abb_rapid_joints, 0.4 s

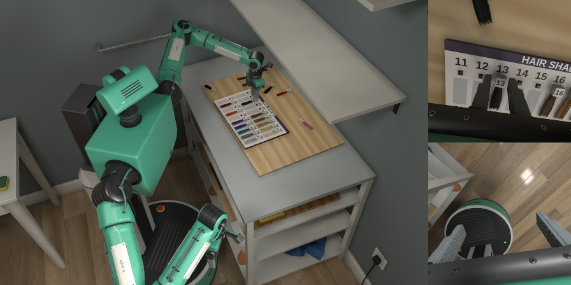R joints 47 51 -42 132 77 -116 67, 425 -254 104, 1 -1 -100, -1 -100 1, 110. L joints 52 104 -69 106 95 -72 43, 366 645 58, -1 -1 -100, 65 -76 1, 25. Torso joints 547. Base. Camera 689 -875 1389, -24 64 -73, 96 28 -7
T_ROB_R: MoveAbsJ [46.6,51.2,-41.6,132.0,76.8,-115.6,66.9], vmax, fine, tool0;
T_ROB_R: g_MoveTo 110.0;
T_ROB_L: MoveAbsJ [51.6,104.0,-68.9,105.5,95.0,-72.1,42.7], vmax, fine, tool0;
T_ROB_L: g_MoveTo 25.3;
Set_torso [546.9];
Set_base [0.0,0.0,0.0];

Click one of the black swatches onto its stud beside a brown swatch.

T_ROB_L: MoveAbsJ [51.5,98.1,-65.4,89.7,95.5,-76.2,46.0], vmax, fine, tool0;
T_ROB_L: g_MoveTo 32.3;
Set_base [0.0,0.1,0.0];
